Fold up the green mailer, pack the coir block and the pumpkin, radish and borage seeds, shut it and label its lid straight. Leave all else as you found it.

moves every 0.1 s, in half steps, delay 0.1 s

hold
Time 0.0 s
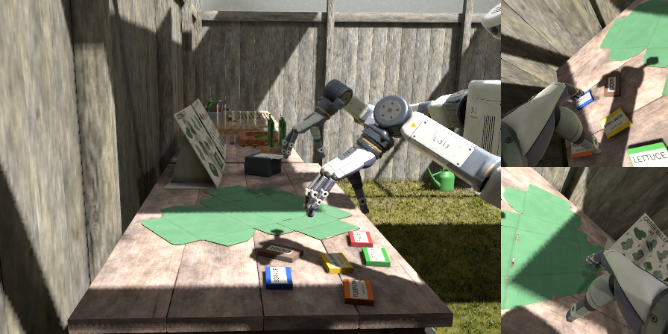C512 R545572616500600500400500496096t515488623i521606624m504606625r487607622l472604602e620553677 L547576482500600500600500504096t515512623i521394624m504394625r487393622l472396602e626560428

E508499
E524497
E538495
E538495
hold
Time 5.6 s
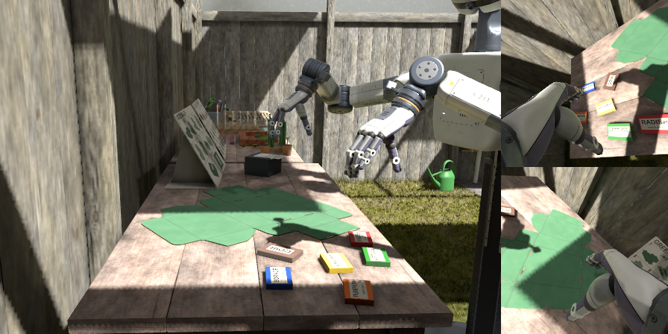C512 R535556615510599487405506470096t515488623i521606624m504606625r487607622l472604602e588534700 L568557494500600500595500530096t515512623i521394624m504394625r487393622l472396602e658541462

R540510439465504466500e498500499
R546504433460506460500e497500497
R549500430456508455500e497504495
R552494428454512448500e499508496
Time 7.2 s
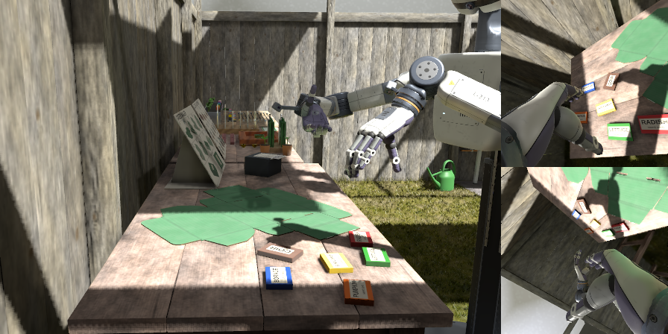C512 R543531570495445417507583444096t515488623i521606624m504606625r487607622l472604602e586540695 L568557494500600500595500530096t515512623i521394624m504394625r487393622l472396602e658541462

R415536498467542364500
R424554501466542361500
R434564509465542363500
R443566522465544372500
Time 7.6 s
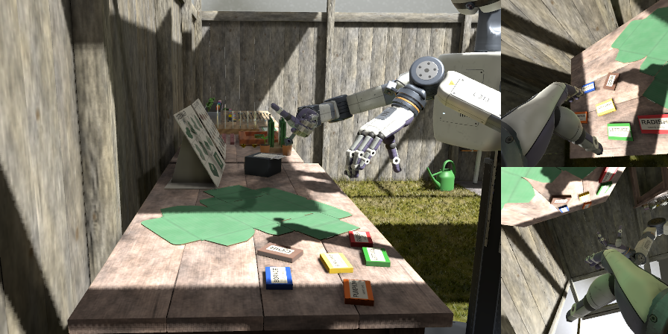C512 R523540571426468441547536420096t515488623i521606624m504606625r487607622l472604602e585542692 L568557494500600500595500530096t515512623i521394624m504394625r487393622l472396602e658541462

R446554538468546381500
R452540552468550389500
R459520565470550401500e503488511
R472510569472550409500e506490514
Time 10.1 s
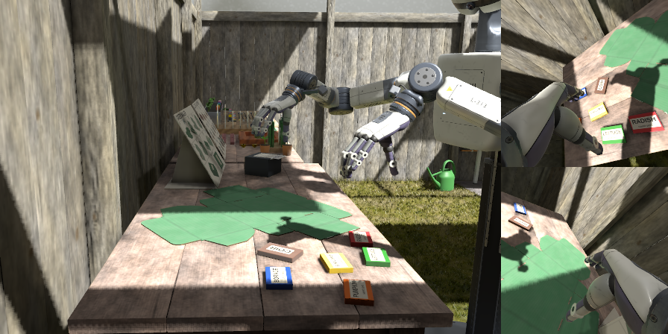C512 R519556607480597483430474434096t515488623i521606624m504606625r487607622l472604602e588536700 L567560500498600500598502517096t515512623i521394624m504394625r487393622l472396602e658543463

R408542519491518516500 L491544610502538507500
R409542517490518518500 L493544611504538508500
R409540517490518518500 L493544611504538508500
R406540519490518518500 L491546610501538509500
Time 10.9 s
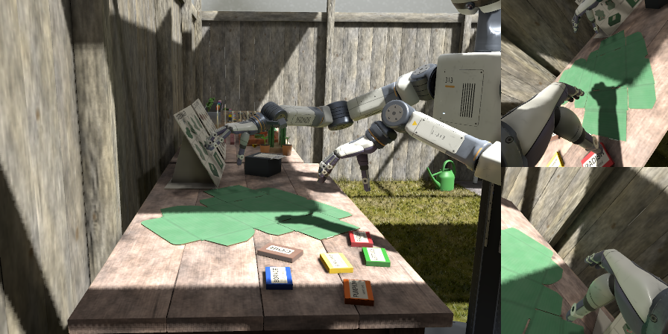C512 R481572614455587478425450457096t515488623i521606624m504606625r487607622l472604602e584549687 L563578545489599506592512464096t515512623i521394624m504394625r487393622l472396602e645558476

R411548516490518518500 L490548604504538508500
R425562512490518518500 L492564592502538507500
R443576509491518516500 L494578573502536507500
R467578506495512511500 L498580546503524505500
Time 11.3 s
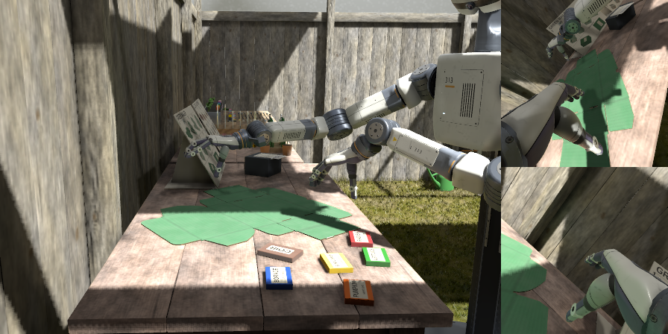C512 R461583618441578478427437472096t515488623i521606624m504606625r487607622l472604602e581556672 L561589569487598512577517438096t515512623i521394624m504394625r487393622l472396602e638564487

R485562502498506506500 L500564521501512503500
R496536501 L501542504
R501520498 L500522500
R499512502 L500512500
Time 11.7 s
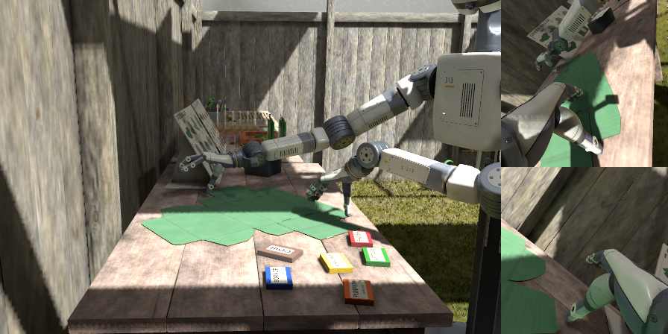C512 R456595619436574479429433477096t515488623i521606624m504606625r487607622l472604602e580561660 L561602576486598514568519429096t515512623i521394624m504394625r487393622l472396602e638569491

R498512499 L500512500
hold
hold
hold
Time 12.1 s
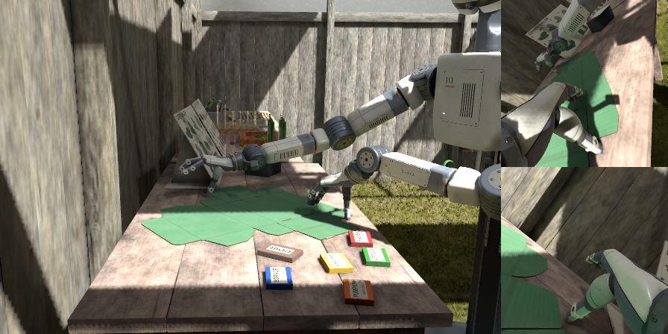C512 R456597619436574480429433478096t514488623i521606624m504606625r487607622l472604602e580561659 L561605576486598514568520430096t515512623i521394624m504394625r487393622l472396602e639569491

hold
R511504497502498494500t501499500 L481502500502498501500
R525506493503494490500 L467502498502496501500
R535506501504490487500 L476500488
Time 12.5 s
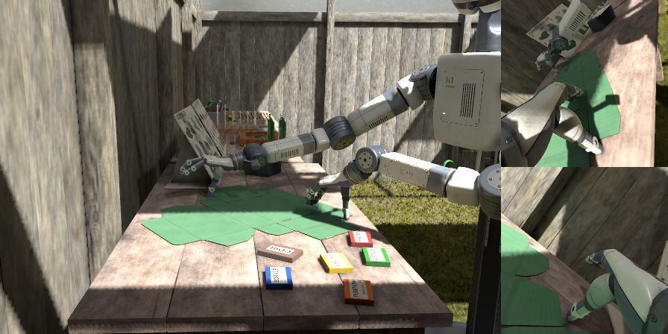C512 R458598618438576480428435476096t515489623i521606624m504606625r487607622l472604602e580561660 L559605576486598514569520430096t516513623i521394624m504394625r487393622l472396602e638569492

R537506509504490487500t501498499 L500500481500496500500
R526506510503494490500 L509502484
R514504502t500494498 Lt499500500
R504502499t500492498
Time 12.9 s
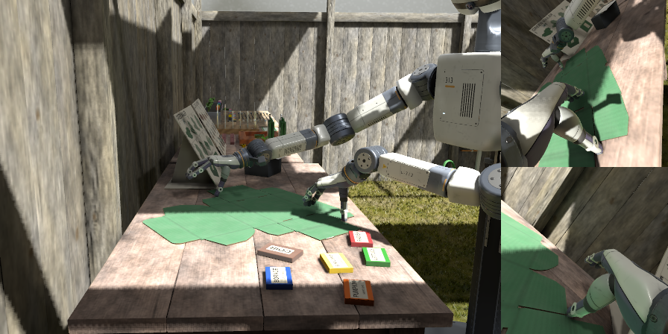C512 R464599619445581478425441471096t515494624i521606624m504606625r487607622l472604602e582559670 L558605573486598514570520432096t515511623i521394624m504394625r487393622l472396602e639569491

Rt501491497
Rt501490497
Rt501489496
Rt501489496 Lt499501499
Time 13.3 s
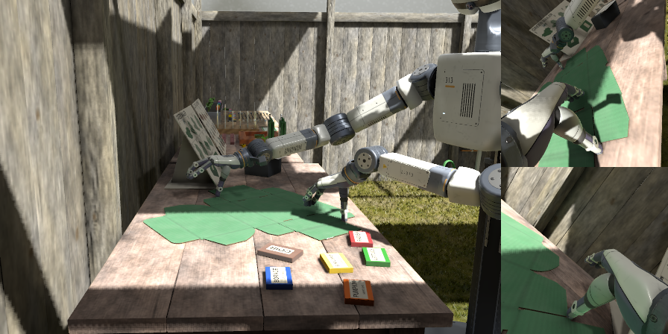C512 R464599619445581478425441471096t515492624i521606624m504606625r487607622l472604602e582559670 L558605573486598514570520432096t515511623i521394624m504394625r487393622l472396602e639569491

Rt501489496 Lt500502499
R514504515502498492500 L499502491499498502500
R539508537507494483500t501490496 L495502477499496502500
R557512560509492478500t500489496 L488502465502492501500t499501500
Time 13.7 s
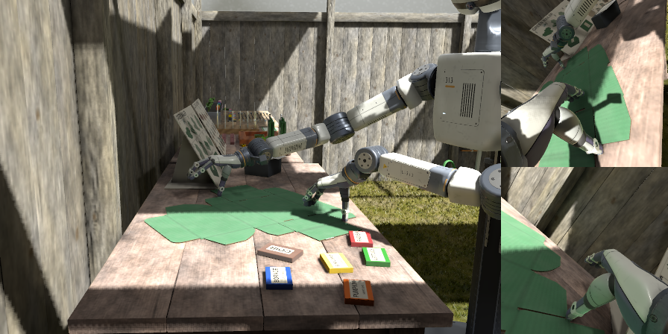C512 R465599619446582478424442470096t516490624i521606624m504606625r487607622l472604602e582558672 L558605572486598514571520432096t516512623i521394624m504394625r487393622l472396602e639569491

R564514570510492476500 L476502463502490501500t498500500
R565516567512492474500 L470500463501490503500
R566518556512490474500t497491496 L467500466501492503500t497497501
R572518546512488474500e517440560 L469500465501492503500t496496501
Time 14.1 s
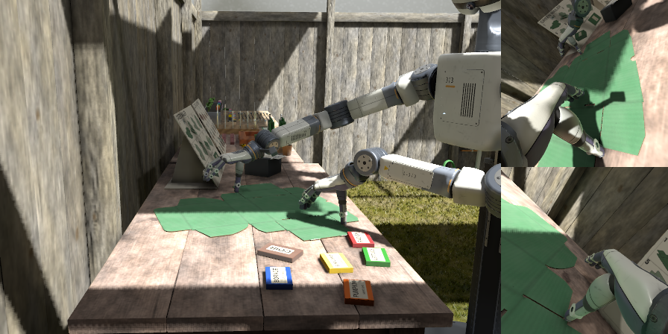C512 R479601633462591482418459461096t517488623i521606624m504606625r487607622l472604602e585548689 L553605565484598513575520437096t517516622i521394624m504394625r487393622l472396602e640568489

R579520535513486473500t497491496e519448552 L475500465500492500500t496495501
R582516526511488478500e525462548 L485502466499492502500
R583512518508492488500 L494502471499494502500t497496501
R577508514504496493500 L503502476500496500500
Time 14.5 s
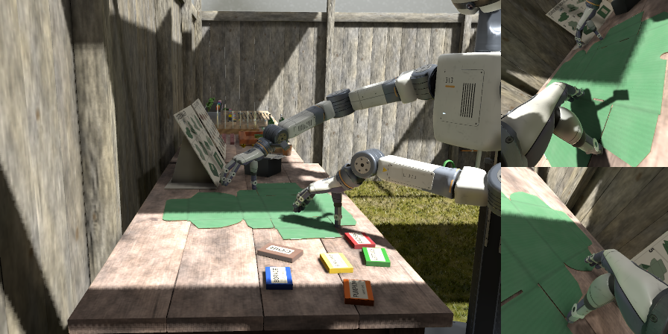C512 R495604639478597487416475452096t513487622i521606624m504606625r487607622l472604602e589538700 L549605558483598513579521442096t515512623i521394624m504394625r487393622l472396602e640567487

R568506509 L512502483t498498500
R547502504t504492497 L514500488500498500500t499499500
R522496505t505494498 L511494491
R503476503t506495498 L506474495t501500499
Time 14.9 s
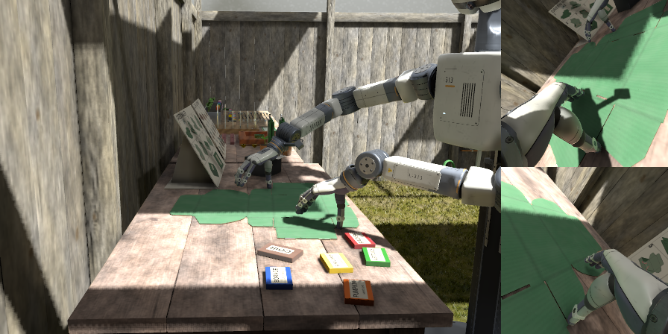C512 R506604641480597489416477451096t512484621i521606624m504606625r487607622l472604602e596536708 L551604554483598512580520443096t513509623i521394624m504394625r487393622l472396602e643566485

R497444503t505497499 L503444499t502502500
R498436499500500500500t501504502 L500438500t502503500
R500460500t499507503 L500464500
L500490500
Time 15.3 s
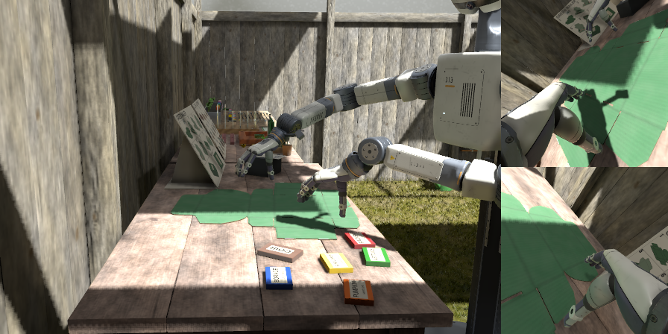C512 R506596641481597488416477451096t517481621i521606624m504606625r487607622l472604602e597532710 L552596554483598512580521443096t515511623i521394624m504394625r487393622l472396602e642564483

Rt499503501
R498502499
hold
hold
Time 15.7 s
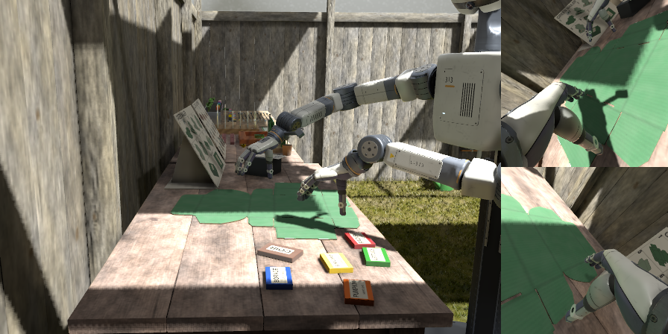C512 R506594641481597489416478451096t516487623i521606624m504606625r487607622l472604602e597532710 L551595554483598512580521443096t515512623i521394624m504394625r487393622l472396602e642563483

R518498489500488500500 L517496480500506500500
R541494475500476500500 L534490458499510497500
R567488460503468499500 L555484431499514497500e555464438
R585484451503468499500 L569478419498514499500e570456430
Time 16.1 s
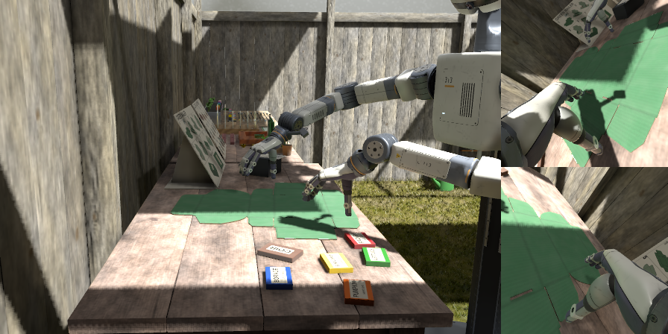C512 R511594638482597487421478443096t516487623i521606624m504606625r487607622l472604602e598531711 L556593549485598512577520440096t515512623i521394624m504394625r487393622l472396602e645561479

R590486447503468499500 L577478409498514499500
R593486445501468498500 L574478410499514497500
R591486445501468498500 L568480417499514497500
R590486447501468498500 L561482425501514498500
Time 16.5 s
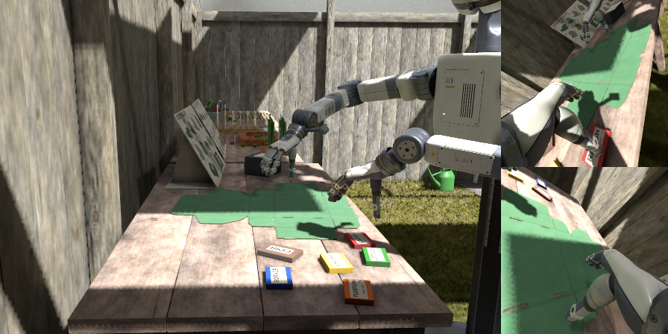C512 R527591629485598485434479428096t516487623i521606624m504606625r487607622l472604602e602529714 L569589533486598512572519433096t515512623i521394624m504394625r487393622l472396602e661552466

R590486447501468498500e503490503 L550486442499514497500
R591486445503468497500e496490499 L537490457499514497500
R583486449503468499500 L517494478
R575490454501468498500 L505500491
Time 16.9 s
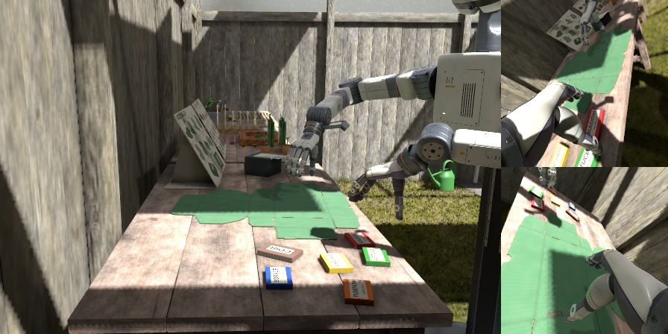C512 R548588616490598484454481413096t516487623i521606624m504606625r487607622l472604602e603527715 L580586520488598513564518426096t515512623i521394624m504394625r487393622l472396602e673545460

R559492466501468498500
R542494473501470498500
R521496486501482498500 L500500500
hold
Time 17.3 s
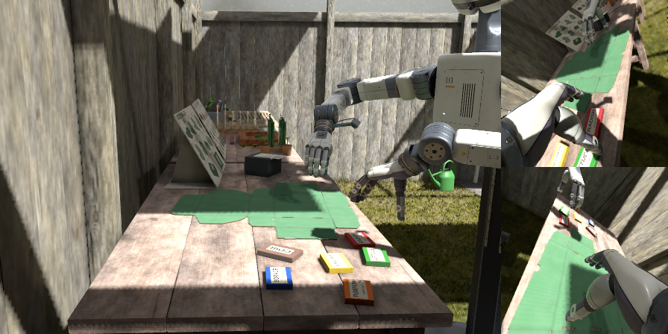C512 R560586610494598483473482405096t516487623i521606624m504606625r487607622l472604602e601527714 L580586519488598513564518425096t515512623i521394624m504394625r487393622l472396602e674545460

R500500500
hold
hold
B500500495
B499500482
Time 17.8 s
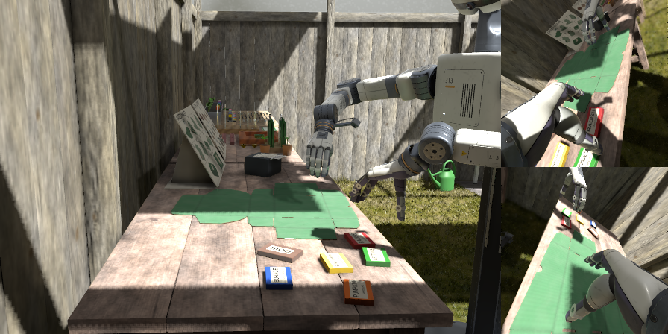C512 R560586610495598483474482405096t516487623i521606624m504606625r487607622l472604602e601527714 L580586519488598513564517425096t515512623i521394624m504394625r487393622l472396602e674545460

B499499464
B500498447
B500498437
B499498438
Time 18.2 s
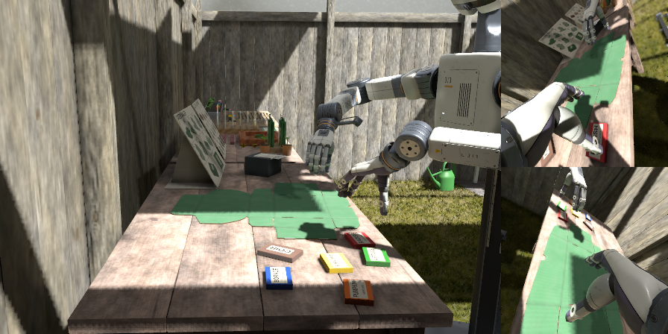C512 R562586624493598484463482409096t516487623i521606624m504606625r487607622l472604602e612527722 L572586532490598514555518419096t515512623i521394624m504394625r487393622l472396602e661545462

B500498444
R502498498500498500500 B500499459
B500499478
hold
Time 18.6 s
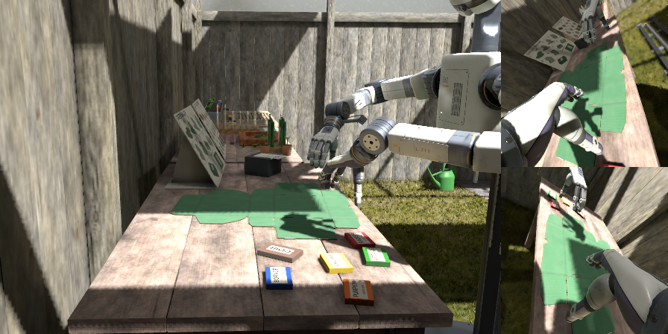C512 R567586643491598484451482415096t516487623i521606624m504606625r487607622l472604602e633527732 L564586550492599515543517411096t515512623i521394624m504394625r487393622l472396602e639545468

hold
hold
hold
hold
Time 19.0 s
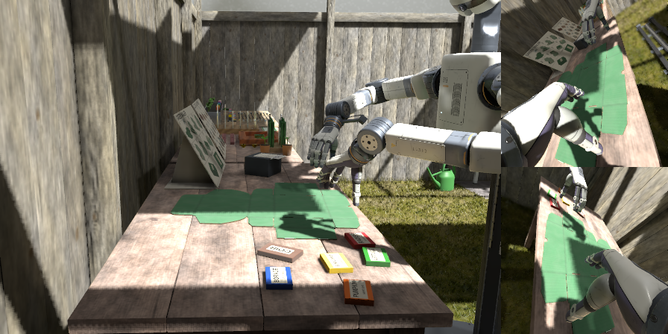C512 R567586643491598484451482415096t516487623i521606624m504606625r487607622l472604602e634527733 L564586550492598516543517411096t515512623i521394624m504394625r487393622l472396602e638545468

hold
Lm500502500
Li498500500m500519499r500511501l500502501
Li496500500m500544485r500542494l502524507
Li495500500m502555462r502563467l506554496
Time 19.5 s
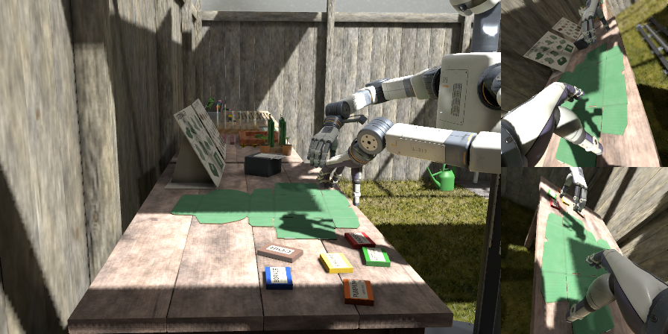C512 R567586643491598484451482415096t516487623i521606624m504606625r487607622l472604602e634527733 L563586551492598516543517411096t515512623i521394624m504395625r487393622l472396602e638545468

Lm502541456r503551448l507561468
Li498500500m502518469l504538454
Ll502511463
Lm500501494l500500484
